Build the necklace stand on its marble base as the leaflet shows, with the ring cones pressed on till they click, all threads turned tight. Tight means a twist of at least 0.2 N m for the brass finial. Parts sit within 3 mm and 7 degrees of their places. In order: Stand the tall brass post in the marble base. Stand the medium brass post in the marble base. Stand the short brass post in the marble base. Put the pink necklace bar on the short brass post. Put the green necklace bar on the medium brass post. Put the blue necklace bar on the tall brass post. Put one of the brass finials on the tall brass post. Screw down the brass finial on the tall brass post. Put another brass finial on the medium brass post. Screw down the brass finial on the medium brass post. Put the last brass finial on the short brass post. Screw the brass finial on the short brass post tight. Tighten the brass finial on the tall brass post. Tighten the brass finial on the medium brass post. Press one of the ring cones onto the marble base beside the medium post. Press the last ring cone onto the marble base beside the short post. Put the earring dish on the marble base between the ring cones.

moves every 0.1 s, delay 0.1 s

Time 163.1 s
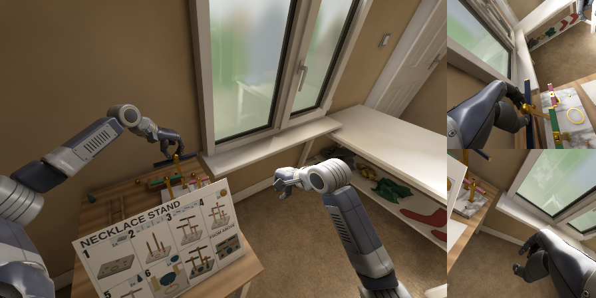C540 R551625345500600500477500597011t515529624i515565625m506543574r490540566l478539560e590621268 L452611380500600499427500432017t515471624i524437625m507440625r490457556l478458551e395571297 E504539

L501499499500525500500
L501499499500530500500
L501499498500529500500
L501499498500519500500
hold
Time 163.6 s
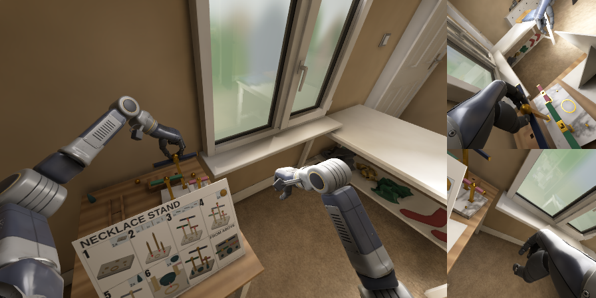C540 R551625345500600500477500597011t515529624i515565625m506543574r490540566l478539560e590621268 L453611380500600499406500467017t515471624i524436625m507440625r490457556l478458551e401573304 E504539

hold
hold
L500499498500513500500t501487496i498508497e511493509
L500499498500526500500t501488497i498508498
L501499499500531501500
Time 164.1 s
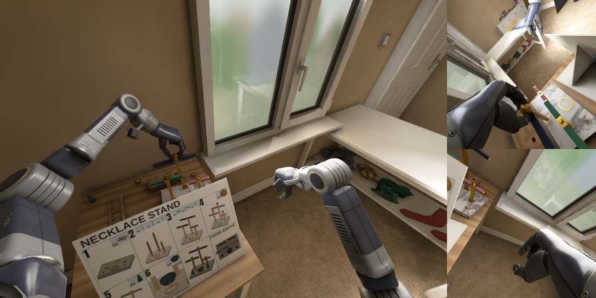C540 R551625345500600500477500597011t515529624i515565625m506543574r490540566l478539560e590621268 L453611380500600500401500485017t515470624i523436625m507440625r490457556l478458551e404572306 E504539

L501499499500529501500t500489497
L501499498500518500500m499504499
hold
hold
hold
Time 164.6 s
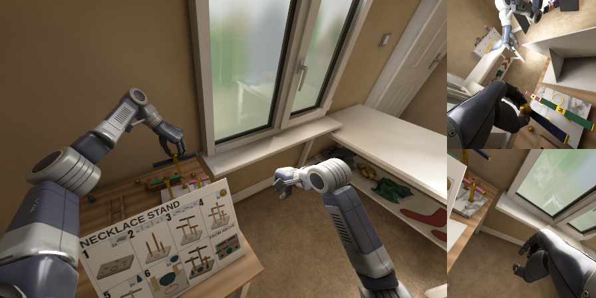C540 R551625345500600500477500597011t515529624i515565625m506543574r490540566l478539560e589621267 L453611380500600500402500519017t515470624i523436626m506441625r490457556l478458551e417568314 E504539

Lt500491498i500506498m500503499
Lt500497499i500502499m500501499
L500499498500501500500t500501500i500499500m500499500
L499499498500498500500t500502500i499498500m500498500
L499499498500484501500t500503500i499497500m500497500
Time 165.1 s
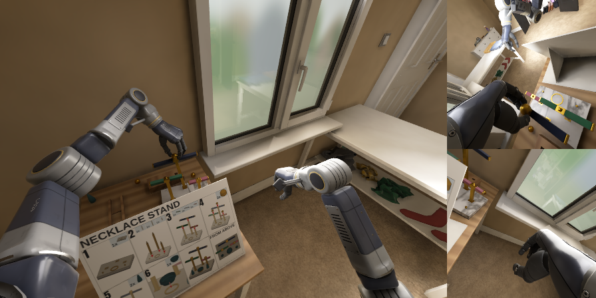C540 R551625345500600500477500597011t515529624i515565625m506543574r490540566l478539560e589621268 L453611380499600500402500519020t515472624i523435626m506439625r490457556l478458551e417567314 E504539

L499500497500468500500t500504500i500496500m500496500e462512476
L499499496501459500500t500503500m500492500r500502503l500502504
L499499496500454500500t500501500i501499500m500492500r500501503l500501503
L500499498500452499500m501495500r500502506l501502505e469501472
L502499499501454499500m501500500r500501504l501500503
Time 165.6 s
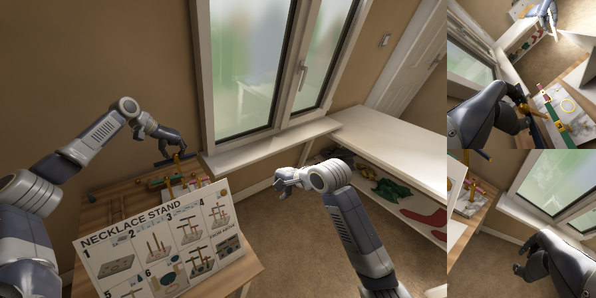C540 R551625345500600500477500597011t515529624i515565625m506543574r490540566l478539560e590621268 L452611380499600499411498454030t515476624i524431626m506430625r490458559l478460554e400572303 E504539

L502499499501456500500m500502500l500500503
L501499498500457499500r500500502l500500502
L501499498500457499500r500500502e501501501
L501499499500456500500r500500502l501500502e511520509
L501500500500453500500r500500502
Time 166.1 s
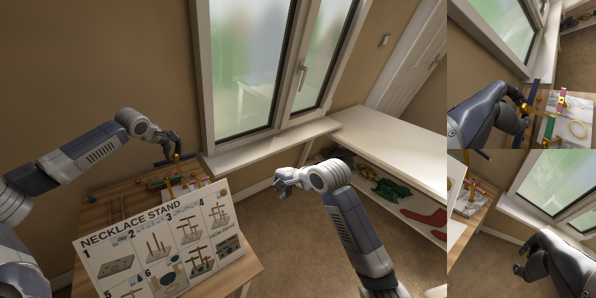C540 R551625345500600500477500597011t515529624i515565625m506543574r490540566l478539560e590621268 L453611380500600499473499404030t515475624i524431626m506431625r490459564l478460558e393569296 E504539

L500500500500455500500t500495500i500507500m500505500l501501501
L500499499500472500500
Lt500495500i500507500m500505500
Lt500501500i500502499m500505500
Lt500501500m500505500
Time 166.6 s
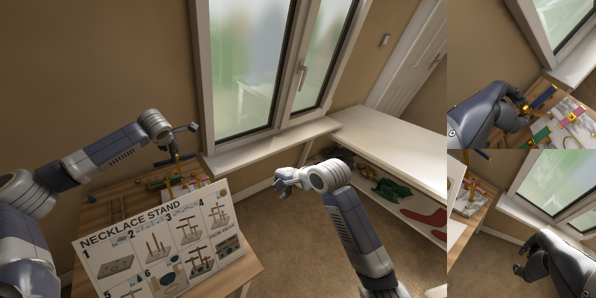C540 R551625345500600500477500597011t515529624i515565625m506543574r490540566l478539560e589621268 L453611380501600500523500403021t515472625i524436627m506437625r490459566l479461559e399572302 E504539

Lm500506500
Lt501495499i499505499m500502499
L500499499500503500500t501489498i499507499m500503498r500500498l500499498
L499499499500514500500t501486496i499508498m500504497r500500497l501500497
L498499499500525500500r500500497l501500497
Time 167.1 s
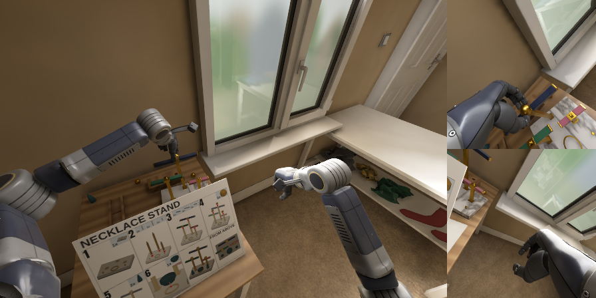C540 R551625345500600500477500597011t515529624i515565625m506543574r490540566l478539560e589621268 L453611380500600499519499402018t515472625i524437626m506440625r490459564l479461558e399572302 E504539

L498499499500530500500t501486496i498509497m500506497r500500497l501500497
L499498500500528500500t501485496i498511497m500507497r500500497
L499498500501517500500t501484495r500500497l500500498
L500498499501506500500t500482495i498512497m500507497r500500497l500500498
Ll500500498
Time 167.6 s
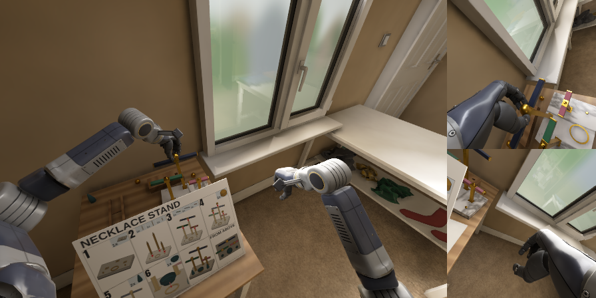C540 R551625345500600500477500597011t515529624i515565625m506543574r490540566l478539560e590621267 L452611380500600500477500403017t516471624i525437626m506441625r490460560l479461554e395575297 E504539

Lr500499498l500499498
L500499499500503500500
L500499499500515500500e499500499
L500499499500526500500r499499499l500499499
L500499499500530500500
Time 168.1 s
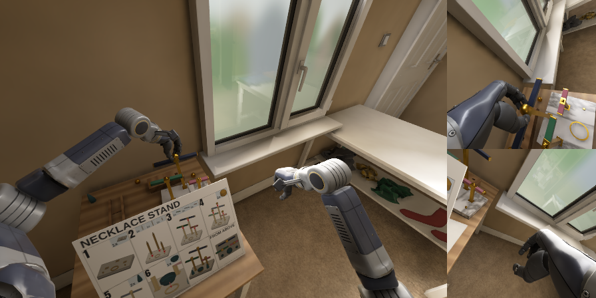C540 R551625345500600500477500597011t515529624i515565625m506543574r490540566l478539560e589621268 L452611380500600500463500407017t515471624i525437626m507440625r490459557l479460552e394575296 E504539

L500499499500528500500
L500499499500518500500t501483495i497512496r500499499l500499499
hold
Lt501486496i498511496m499506498r500499499
hold
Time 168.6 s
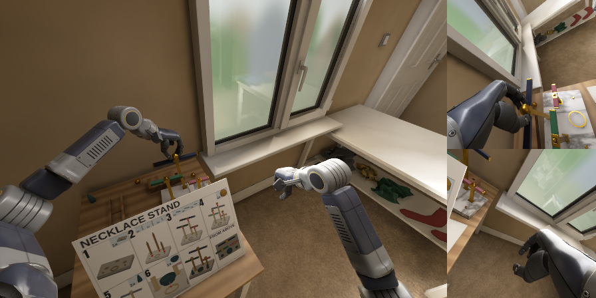C540 R551625345500600500477500597011t515529624i515565625m506543574r490540566l478539560e589621268 L452611380500600500435500424017t515471624i524437626m506440625r490458556l478458551e396578297 E504539

hold
L500499499500513500500t501484495
L501499499500526500500
L501499499500531500500t500483495i497513496m500506497e514496515
L501498498500529500500t500486496i497512496m500505498
L501498498500519500500t500489497i498510497m500503499
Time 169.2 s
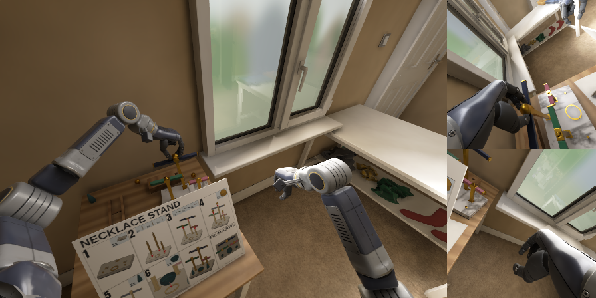C540 R551625345500600500477500597011t515529624i515565625m506543574r490540566l478539560e590621268 L452611380500600499415499447016t515470624i525437626m506441625r490457556l478458550e399578300 E504539

Lt499489497
Lt499488497i498511497
Lt499486496i498512496m500504498
L500499499500502500500t500483495i498513496m500505498
L500499499500513500500
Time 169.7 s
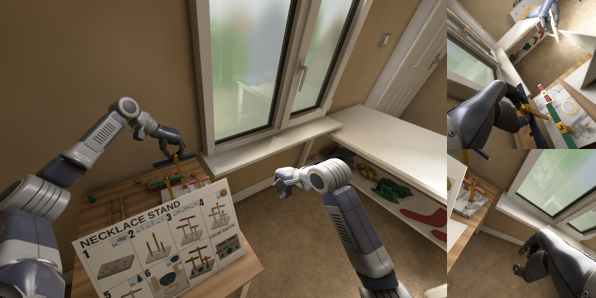C540 R551625345500600500477500597011t515529624i515565625m506543574r490540566l478539560e590621267 L453611380500600499408499462017t515470624i524436626m506441625r490457556l478458550e402577303 E504539

L500499498500525500500t500483495i498514496m500506498
L501499498500531500500
L501499498500529500500
L501498498501518500500
L500498497501507500500
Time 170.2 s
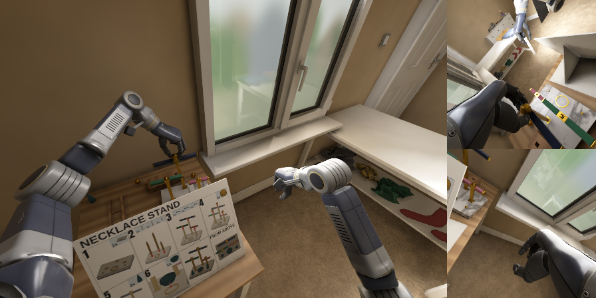C540 R551625345500600500477500597011t515529624i515565625m506543574r490540566l478539560e589621267 L453611380500600499400500502015t516470624i525436626m505442625r490457556l478458550e412573311 E504539

Lt499483495i497514495m501503499
hold
hold
hold
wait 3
L500495497500500501500
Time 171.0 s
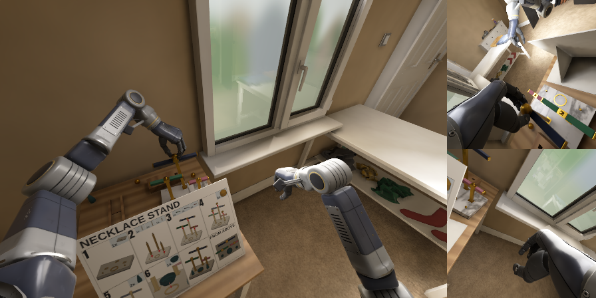C540 R551625345500600500477500597011t515529624i515565625m506543574r490540566l478539560e589621267 L453611380500600500400500508015t516470624i524437626m506443625r490457556l478458550e414572312 E504539

L499490497t498483495m500502499
L500484497
L500479497t499488496i498512496
L501477497t501497499i499505499m500502499e502485503
L500485497t503508502i501494502m500498500
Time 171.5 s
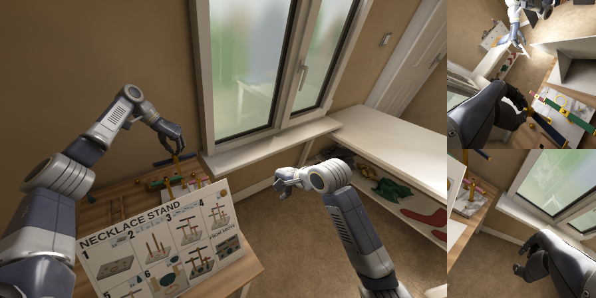C540 R551625345500600500477500597011t515529624i515565625m506543574r490540566l478539560e590621267 L453606380500600500400500508000t513460622i523445623m506444625r490457556l478458550e414570312 E504539

L500493500t501518503i501484502m500486501r500503503l500501501
L500497501t500518501i500484500m500482500r500502506l501502505
Lt500512500m500486500r500501504l501503505
L500499498r500500506l501501505
Ll500500504
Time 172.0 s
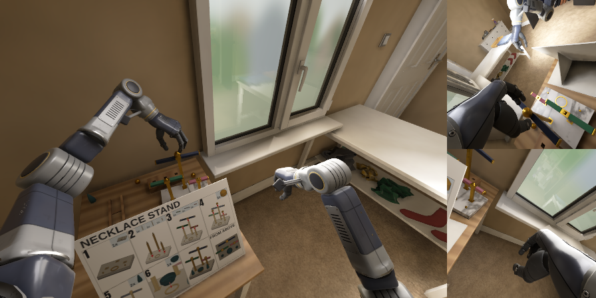C540 R551625345500600500477500597011t515529624i515565625m506543574r490540566l478539560e589621267 L453603380499600500400499508041t515481624i524425626m506426625r490460561l479461555e414567313 E504539

Lr500500504
hold
Ll501500501
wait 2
L503507502
L505515506
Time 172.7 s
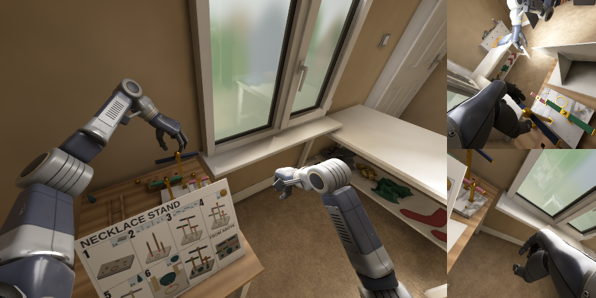C540 R551625345500600500477500597011t515529624i515565625m506543574r490540566l478539560e589621268 L453603380499600500400499508043t515482624i524424625m506425625r490460566l479461559e414567313 E504539

L504519505
L501518502
L500511499
hold
hold
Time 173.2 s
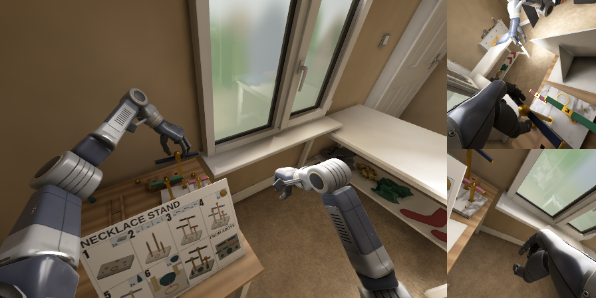C540 R551625345500600500477500597011t515529624i515565625m506543574r490540566l478539560e589621267 L454611383499600500400499508043t515482624i524424625m506425625r490460566l479461559e417570314 E504539

Lt500496500i500504500m500504500
Lt500495500i500505500m500505500
Li500505500m500505500
Lt500496500i500505500m500505500
Lt500497500i500505500m500505500
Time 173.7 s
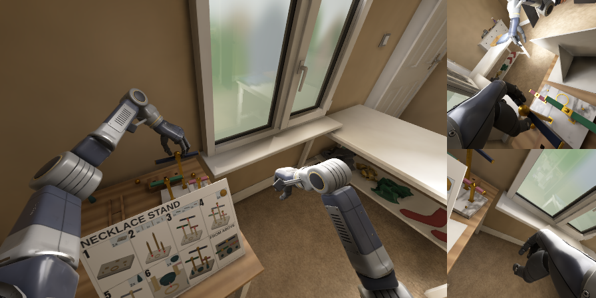C540 R551625345500600500477500597011t515529624i515565625m506543574r490540566l478539560e589621268 L454611383499600500400499508035t515478624i524428625m506429625r490460566l479461559e417570314 E504539

Lt500497500i500505500m500505500
Lt500496500i500505500m500505500
Li500505500m500505500
Lt500496500i500506500m500505500
Lt500501500i500506500m500500499
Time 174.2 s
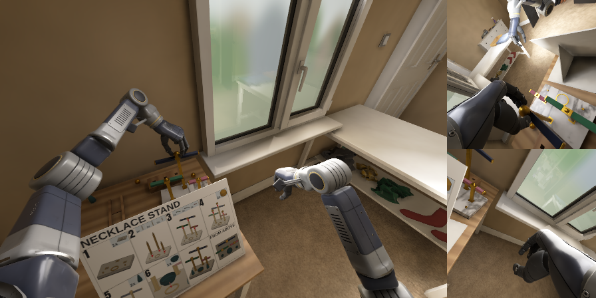C540 R551625345500600500477500597011t515529624i515565625m506543574r490540566l478539560e589621268 L454611383499600500400499508022t515474624i524437626m506437626r490460566l479461559e417570314 E504539

Lt500498499i500501499m500501499
Lt500491498i499502499m500504499r500500499
Lt501484496i499505498m500507498r500500497l500500497
Lt501487497
Lt501487497r500500497
